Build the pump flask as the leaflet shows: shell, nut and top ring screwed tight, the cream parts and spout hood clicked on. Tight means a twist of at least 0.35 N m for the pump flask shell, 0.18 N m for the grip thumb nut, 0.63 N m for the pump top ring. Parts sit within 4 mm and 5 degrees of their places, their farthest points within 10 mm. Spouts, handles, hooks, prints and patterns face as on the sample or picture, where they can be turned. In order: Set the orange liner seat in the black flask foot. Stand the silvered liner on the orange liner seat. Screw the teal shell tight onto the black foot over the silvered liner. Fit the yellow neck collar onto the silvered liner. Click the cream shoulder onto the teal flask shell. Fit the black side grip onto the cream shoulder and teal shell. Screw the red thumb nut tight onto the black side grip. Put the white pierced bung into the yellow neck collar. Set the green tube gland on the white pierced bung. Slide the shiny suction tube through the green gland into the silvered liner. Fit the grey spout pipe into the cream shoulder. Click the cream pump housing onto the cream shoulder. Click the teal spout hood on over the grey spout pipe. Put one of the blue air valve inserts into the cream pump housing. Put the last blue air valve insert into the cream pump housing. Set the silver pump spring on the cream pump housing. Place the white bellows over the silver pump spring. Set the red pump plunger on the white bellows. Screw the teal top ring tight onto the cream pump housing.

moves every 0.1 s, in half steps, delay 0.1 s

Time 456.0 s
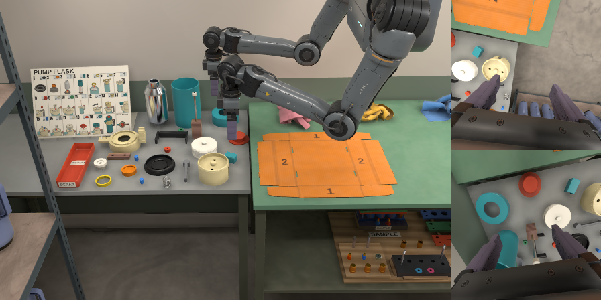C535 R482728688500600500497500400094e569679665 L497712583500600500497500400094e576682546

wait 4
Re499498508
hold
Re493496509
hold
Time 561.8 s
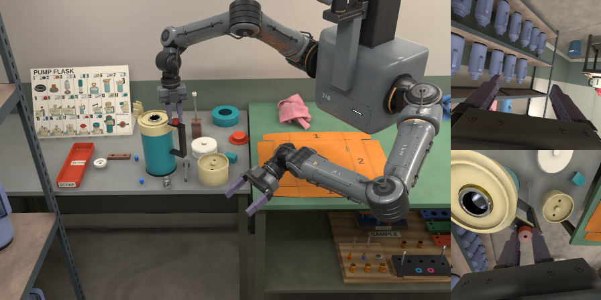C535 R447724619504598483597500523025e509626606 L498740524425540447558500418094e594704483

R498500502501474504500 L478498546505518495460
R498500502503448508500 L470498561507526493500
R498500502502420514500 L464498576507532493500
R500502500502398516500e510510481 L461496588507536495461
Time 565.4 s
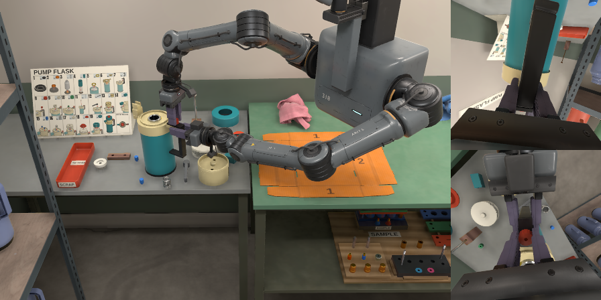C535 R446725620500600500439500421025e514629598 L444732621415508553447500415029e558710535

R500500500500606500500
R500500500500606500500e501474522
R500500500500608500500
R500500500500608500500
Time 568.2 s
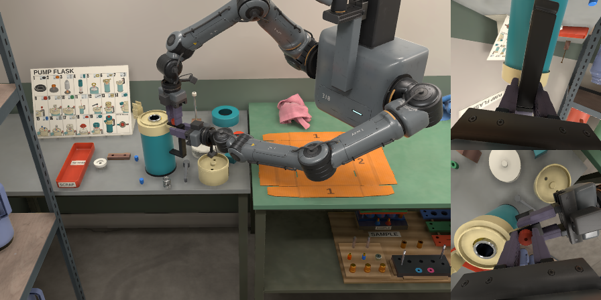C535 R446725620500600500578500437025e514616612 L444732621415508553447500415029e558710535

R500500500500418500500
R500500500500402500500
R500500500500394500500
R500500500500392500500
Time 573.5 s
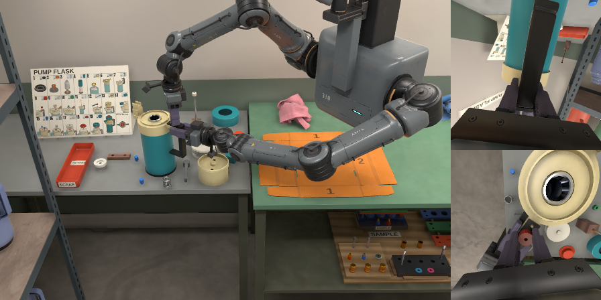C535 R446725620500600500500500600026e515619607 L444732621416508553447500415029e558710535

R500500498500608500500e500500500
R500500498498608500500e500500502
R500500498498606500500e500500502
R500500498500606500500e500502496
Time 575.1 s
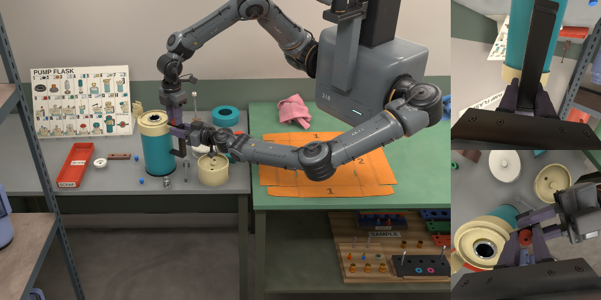C535 R446726620500600500572500430026e514615614 L444732621416508553447500415029e559710535

R500500500500472500511
R500500500500442500500
R500500498500420500500
R500500500500402500500
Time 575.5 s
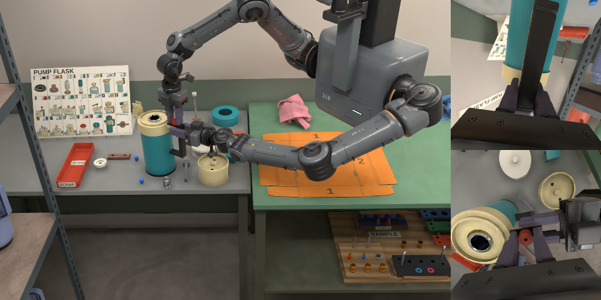C535 R447726620500600500593500463037e515617611 L444732621416508553447500415029e558710535

R500500502500394500500
R498500500500394500500
R498500500500392500500
R500500500500392500500
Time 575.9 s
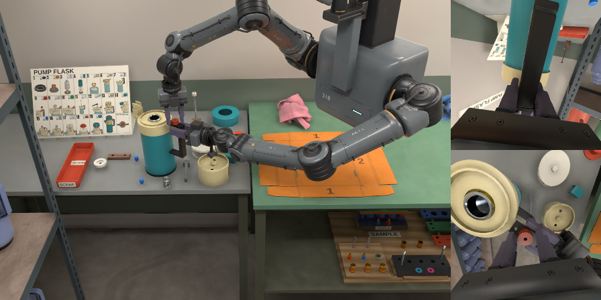C535 R446726620500600500590500543037e514622604 L444732621416508553447500415029e558710535

R500500500500394500500
R500500502500394500500
R498500502500392500500
R498500500500392500500e498520484
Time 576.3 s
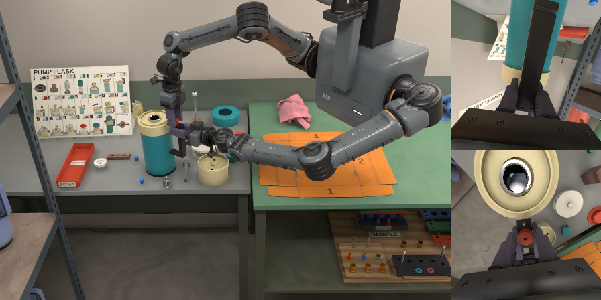C535 R446726620500600500529500596037e514628599 L444732621416508553447500415029e558710535

R500500500500394500500
R500500500500392500500
R500500500500392500500
R500500500500394500500e497514492
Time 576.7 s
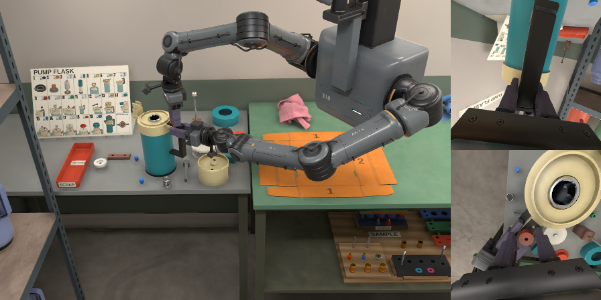C535 R447726620500600500449500586037e514633595 L444732621416508553447500415029e558710535

R500500502500394500500e500498502
R500500502500392500500e500498502
R500500500500392500500e500498502
R500500500500392500500
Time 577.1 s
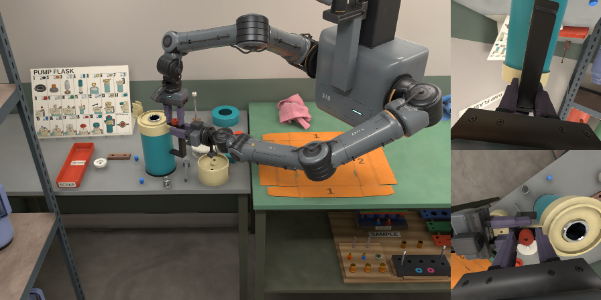C535 R447726620500600500402500520037e514633595 L444732621416508553447500415029e558710535

R500500502500394500500e498500502
R498500500500394500500e500498502
R498498500500392500500e500496504
R500500500500392500500e500502500
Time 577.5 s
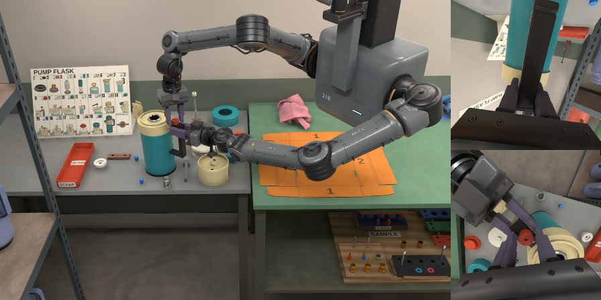C535 R446726620500600500419500441037e514633595 L444732621416508553447500415029e558710535

R500500500500392500500e500496502
R500500500500394500500
R500498500500396500500e500500500
R500500500502398500500e502498502
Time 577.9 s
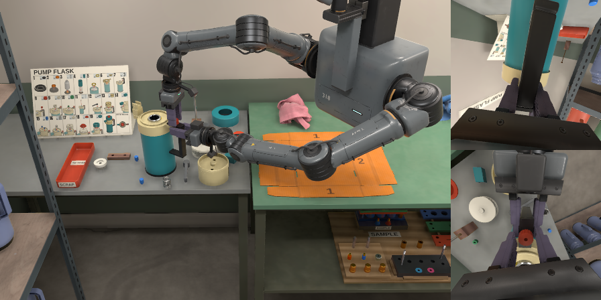C535 R447726620500600500488500401037e513634595 L444732621416508553447500415029e558710535

R500500502500418500500
R500500500500440500500
R500500500500468500500
R500500500500490500500
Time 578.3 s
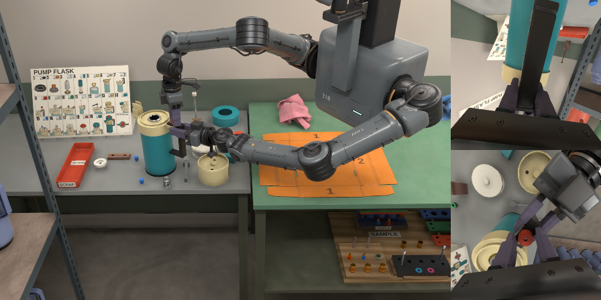C535 R447726620500600500534500406037e513635594 L444732621416508553447500415029e558710535

hold
hold
R498500500500528500486
R498500500500558500500e501484510
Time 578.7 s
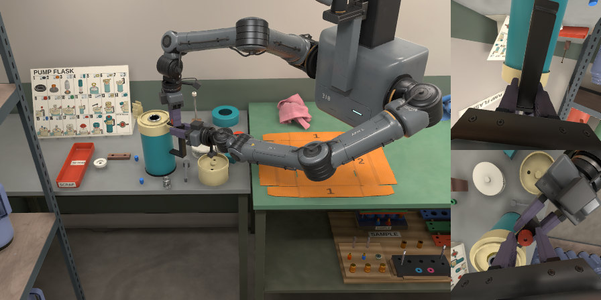C535 R447726620500600500527500404037e513635594 L444732621416508553447500415029e558710535

R500500500500580500500
R500498500500598500500
R500500502500606500500e504474517
R500500500500606500500
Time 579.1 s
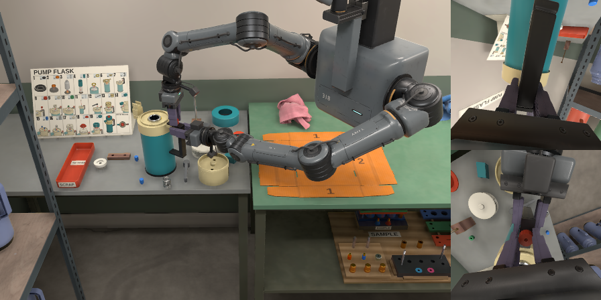C535 R447726620500600500457500410026e514630597 L444732621416508553447500415029e558710535

R500500500500608500500
R500500500500608500500e501476522
R500500500500608500500
R500500502500608500500
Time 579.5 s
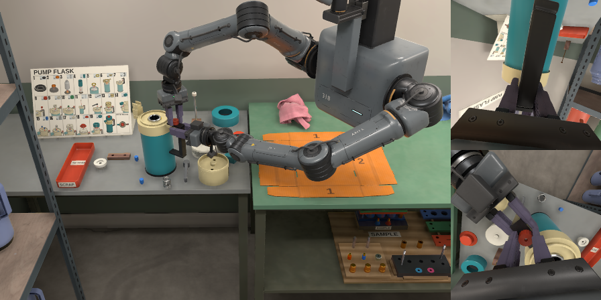C535 R446726620500600500404500471026e514625602 L444732621416508553447500415029e558710535

R500500502500606500500e501476526
R500500502500606500500
R502500500500608500500
R502500500500608500500e500488514
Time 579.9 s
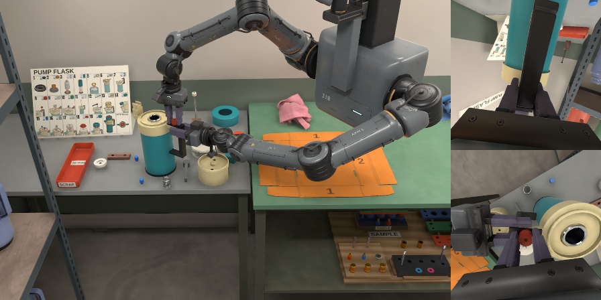C535 R446726620500600500414500551026e514620607 L444732621416508553447500415029e558710535

R502500500500606500500e500498500
R502500500500608500500e500498500
R502500500500608500500e502500498
R500500500500606500500e502500500
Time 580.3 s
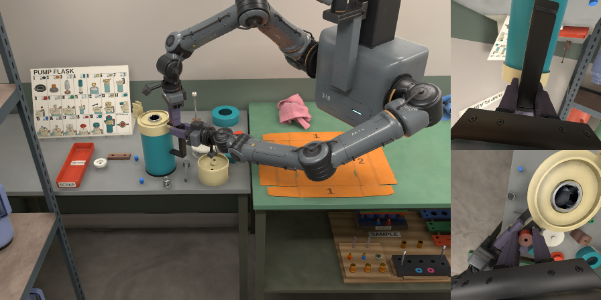C535 R446726620500600500480500598026e514620608 L445732621416508553447500415029e559710535

R500500498500606500500e502500498
R502500498500606500500e500500496
R502500498500606500500e502500496
R500500498500608500500e502502496
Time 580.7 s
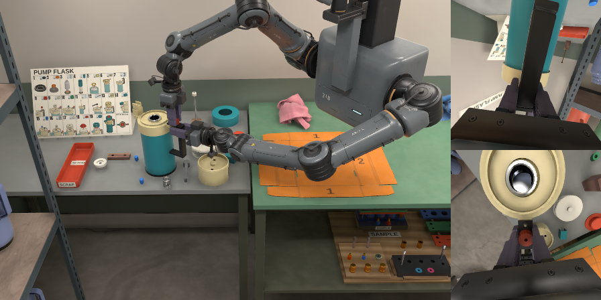C535 R446726620500600500558500581026e514619608 L444732621416508553447500415029e559710535

R500500498500608500500e500502496
R500500498500606500500e500498502
R500500498500606500500e502500500
R500500498500606500500
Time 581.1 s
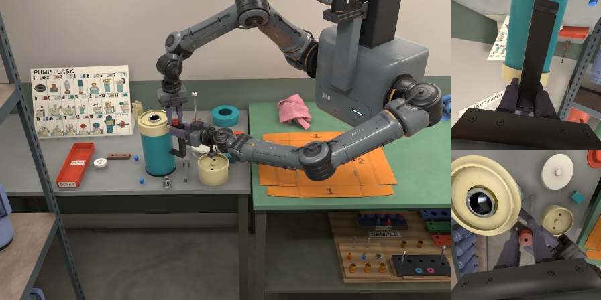C535 R446726620500600500599500512026e514620608 L444732621415508553447500415029e559710535

R500500498500606500500
R500500498498600500500
R500500498498582502500
R500500498500560500500
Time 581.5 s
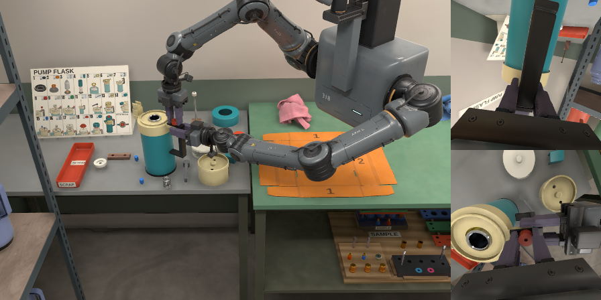C535 R447726620500600500581500442026e514616613 L444732621415508553447500415029e559710535

R500500498500532500500
hold
hold
R500500500500472500511
